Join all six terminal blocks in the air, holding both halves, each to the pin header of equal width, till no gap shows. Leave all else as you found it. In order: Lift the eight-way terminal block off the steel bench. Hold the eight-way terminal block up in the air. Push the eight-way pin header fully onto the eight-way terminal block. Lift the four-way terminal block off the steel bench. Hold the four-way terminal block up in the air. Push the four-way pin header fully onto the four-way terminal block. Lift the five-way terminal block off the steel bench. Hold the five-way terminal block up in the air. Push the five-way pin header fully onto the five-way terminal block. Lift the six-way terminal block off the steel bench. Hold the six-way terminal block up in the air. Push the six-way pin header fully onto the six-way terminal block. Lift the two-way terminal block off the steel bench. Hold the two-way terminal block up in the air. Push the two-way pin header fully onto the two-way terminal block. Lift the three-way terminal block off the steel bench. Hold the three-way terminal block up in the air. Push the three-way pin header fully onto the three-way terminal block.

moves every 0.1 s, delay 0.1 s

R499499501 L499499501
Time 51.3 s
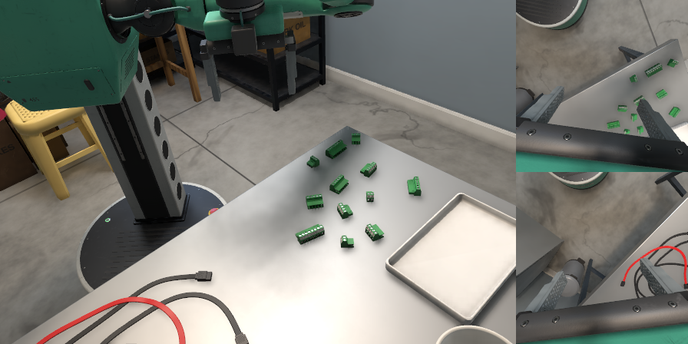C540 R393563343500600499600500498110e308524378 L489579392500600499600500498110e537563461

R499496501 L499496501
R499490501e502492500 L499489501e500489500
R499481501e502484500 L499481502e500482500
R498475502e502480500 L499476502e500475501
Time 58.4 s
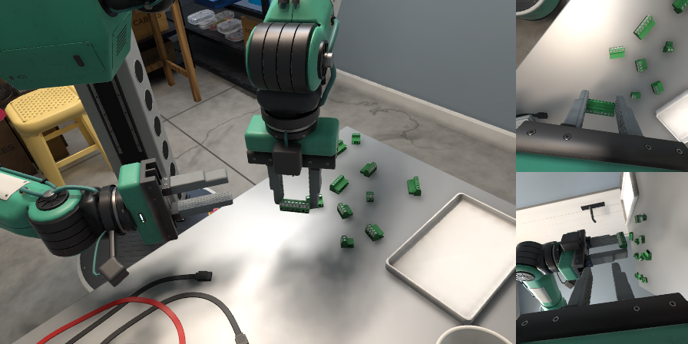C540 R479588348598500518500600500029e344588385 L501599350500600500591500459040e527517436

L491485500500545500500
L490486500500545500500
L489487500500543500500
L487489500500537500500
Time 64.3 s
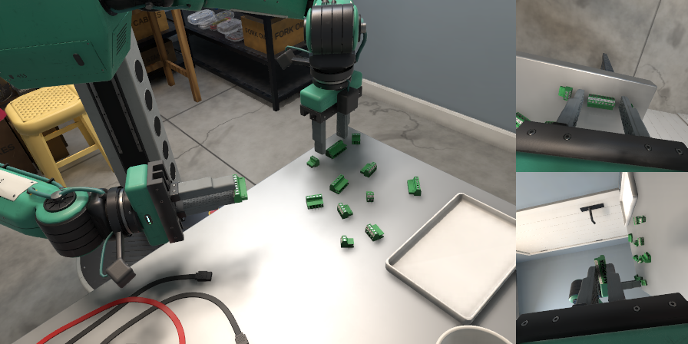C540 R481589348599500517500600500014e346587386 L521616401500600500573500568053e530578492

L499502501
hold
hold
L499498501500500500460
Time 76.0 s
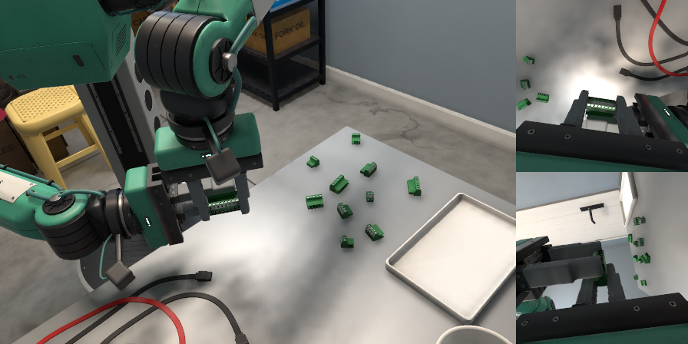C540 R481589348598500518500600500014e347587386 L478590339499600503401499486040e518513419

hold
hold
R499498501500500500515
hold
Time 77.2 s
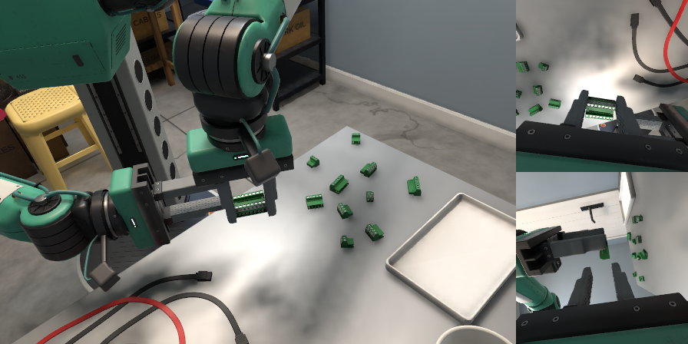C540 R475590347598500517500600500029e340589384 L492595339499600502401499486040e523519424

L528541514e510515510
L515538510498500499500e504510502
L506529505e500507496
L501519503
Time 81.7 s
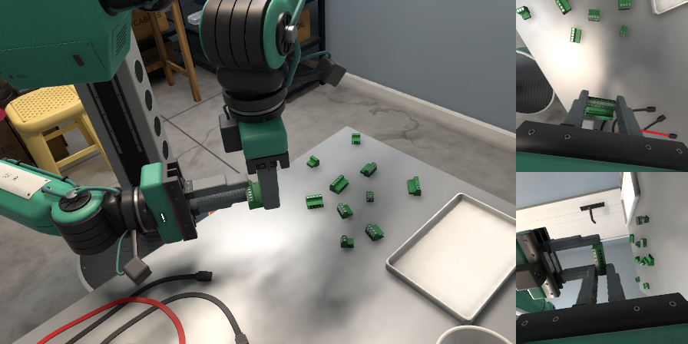C540 R486590349598500517500600500014e352587388 L493590345500600500514500401040e523510430

L492501500500496505500
L490501500499496506500
L489501500499497505500
L490500501500498504500
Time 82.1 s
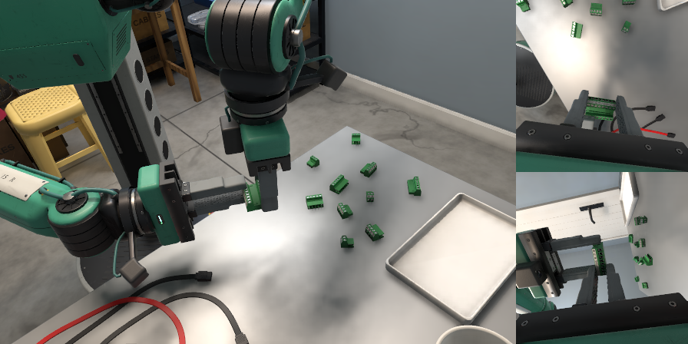C540 R484590348598500517500600500014e350587387 L491591345494600499518500402040e523511431

L491499501500498503500
hold
R506496505
hold
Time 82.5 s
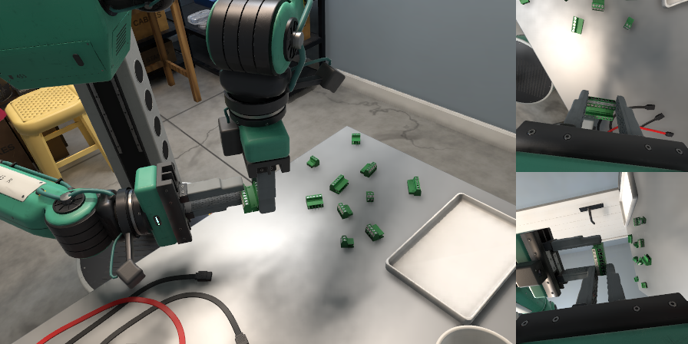C540 R484590348599500517500600500014e350587387 L491591345494600499519500402040e523511430

hold
L490500501499499503500
L488500501499499504500
L489500501500501504500
L491499501500502503500
L497498503500502502500
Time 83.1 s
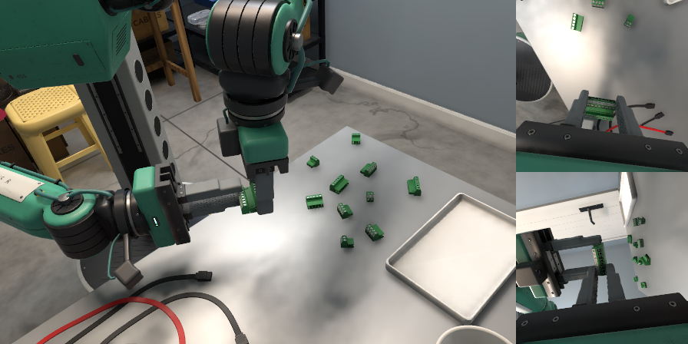C540 R483590348599500517499600500014e349587387 L490591344493600499519500402040e523511430

L503497504500502500500
L507496505500501498500
L508496504501500496500
R499498502500500500500 L503497502
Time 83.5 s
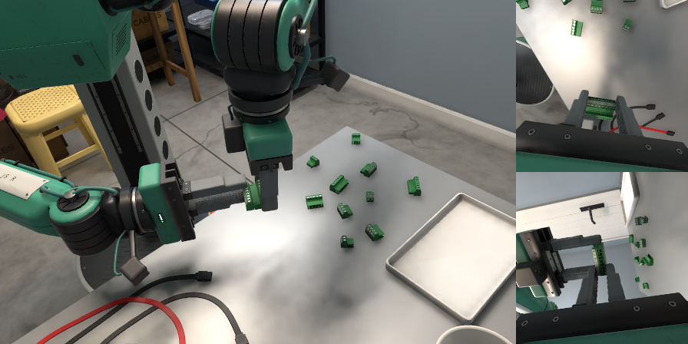C540 R486589349598499517501600500014e352587388 L492590346494600499517500401040e524511432

L499499500
hold
R498499501
hold
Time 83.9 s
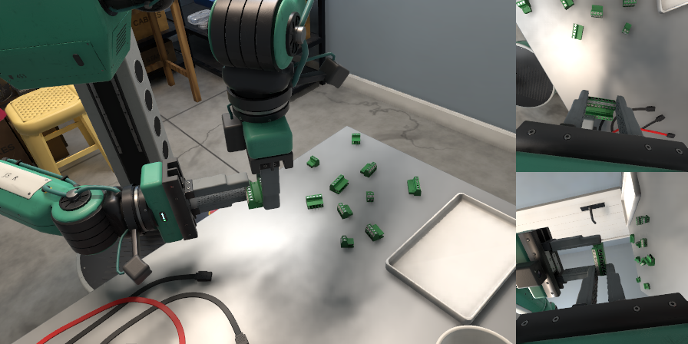C540 R486589349599499517500600501014e352587388 L492590346496600500517501401040e523511431

hold
R498499501499500500515
hold
hold
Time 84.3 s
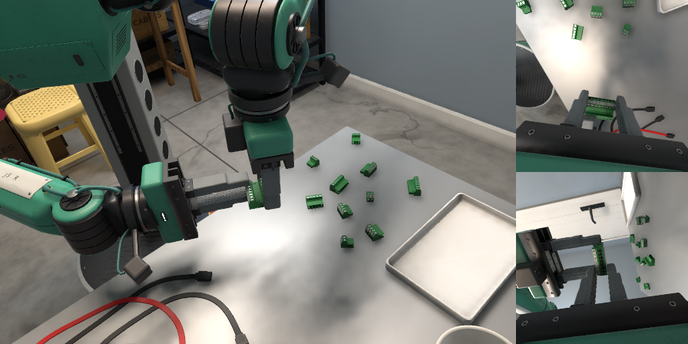C540 R486590349599500517501600500029e352587388 L493590346496600500517501401040e523511431

hold
R498499502 L500498502
R493498501 L506499502
R489498500501500500500 L514501503
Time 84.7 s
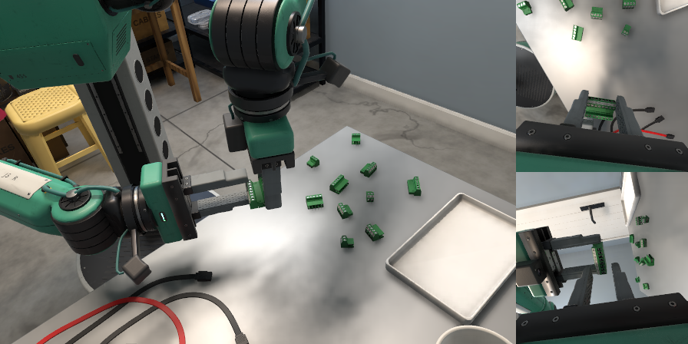C540 R485590349599500517500600500029e350587387 L494590346497600500517501401040e524511432

R488499499 L524512505500500499500
R491499500 L531525506500500498500
R494499501 L529537506500500498500
L521542506500500498500
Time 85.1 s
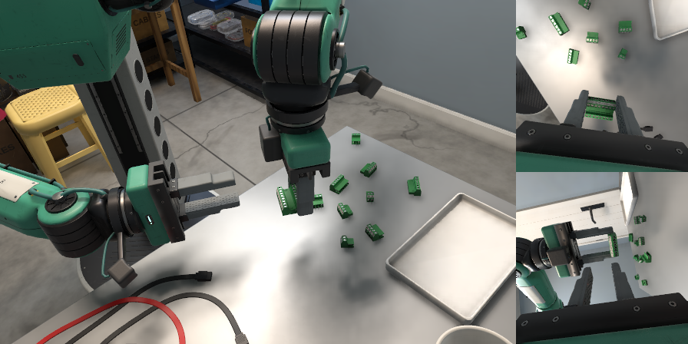C540 R481590348599500517500600501029e346588386 L507604348498600501517501401040e527517434

L512538504499500498500
R499498501 L504530503
L500520502500500499500
L499511501
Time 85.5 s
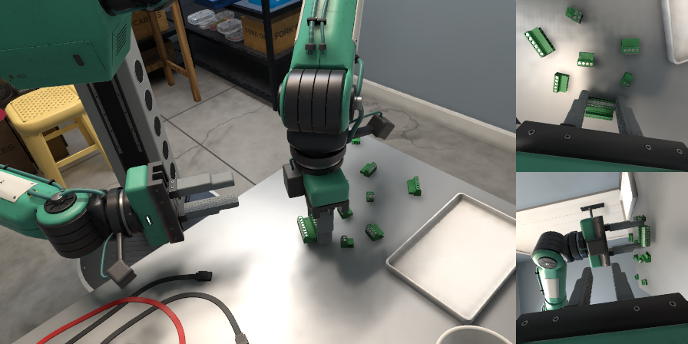C540 R481590348599500517500600501029e346588386 L510616349500600501517501401040e527521432

L499504501
hold
hold
hold
hold
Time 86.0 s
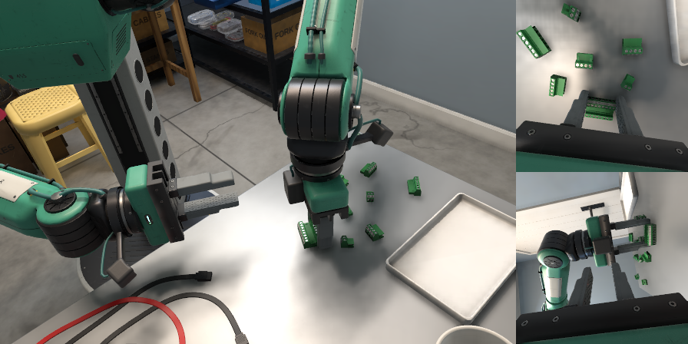C540 R481590348599500517500600501029e346588386 L510616349500600500517500401040e527521431

L499499501500500500500
hold
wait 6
L499499501500500500510
L499499501500500500509
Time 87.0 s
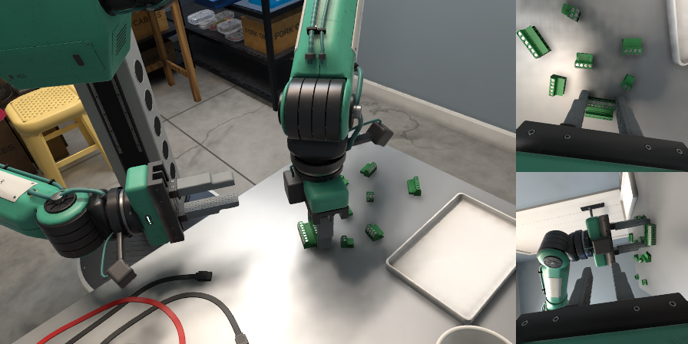C540 R481590348599500517500600501029e346588386 L509616349500600500517500401050e527521431

hold
hold
L499496501
L500488502
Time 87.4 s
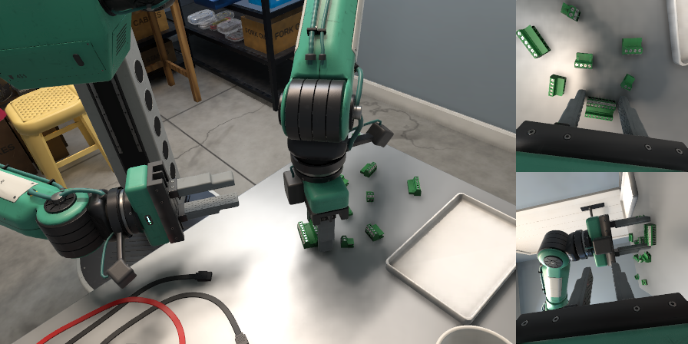C540 R481590348599500517500600501029e346588386 L510616349500600500517500401049e527521431

L503480504
L514475512500497499500
L526476520500495499500
L530487523500495500500
